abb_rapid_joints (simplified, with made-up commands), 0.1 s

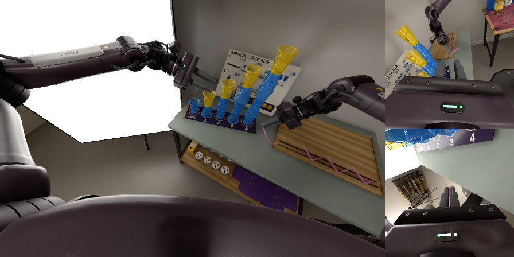R joints 92 66 -103 82 -65 44 -55, 502 -293 940, -2 68 -73, -23 -72 -66, 3. L joints 104 44 -107 95 -13 49 -128, 514 -22 1130, -16 -92 -36, -84 31 -43, 22. Torso joints 720. Base. Camera 127 5 1419, 56 5 -83, 9 -100 0
T_ROB_R: MoveAbsJ [92.3,66.4,-103.3,82.4,-65.2,43.5,-55.5], v10, fine, tool0;
T_ROB_R: g_MoveTo 3.3;
T_ROB_L: MoveAbsJ [104.1,44.3,-106.9,95.2,-13.5,49.5,-128.2], v10, fine, tool0;
T_ROB_L: g_MoveTo 22.5;
Set_torso [719.5];
Set_base [0.0,0.0,0.0];

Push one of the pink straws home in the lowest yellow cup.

T_ROB_R: MoveAbsJ [91.1,67.0,-98.4,83.1,-65.3,51.5,-48.3], v300, fine, tool0;
T_ROB_R: g_MoveTo 0.0;
T_ROB_L: MoveAbsJ [96.7,37.0,-104.6,90.2,-4.3,52.3,-135.6], v300, fine, tool0;
Set_base [0.0,0.1,0.0];
